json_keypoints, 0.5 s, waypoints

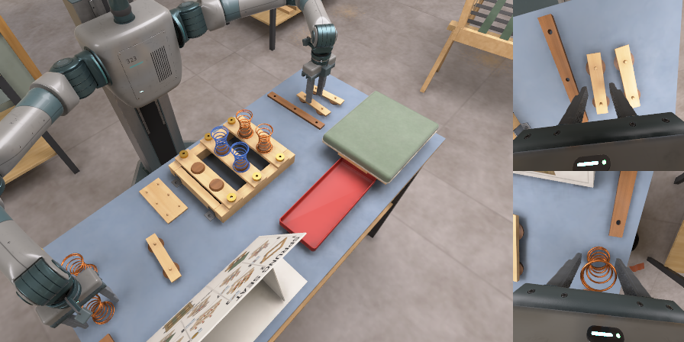R 654 -575 892, 0 0 -100, 0 -100 0, 78. L 546 439 910, 0 0 -100, 8 100 0, 50. Base. Camera 1087 -395 1771, -42 39 -82, 70 71 -2
{"right": {"points": [654.2, -574.8, 1012.0, 653.7, -526.2, 891.8, 653.7, -624.0, 892.1]}, "left": {"points": [545.5, 439.0, 1030.1, 548.5, 473.9, 910.1, 543.0, 404.1, 910.1]}, "base": [0.0, 0.0, 0.000]}

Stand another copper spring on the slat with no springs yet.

{"right": {"points": [654.3, -575.2, 994.7, 653.9, -542.0, 874.6, 653.9, -608.8, 874.7]}}
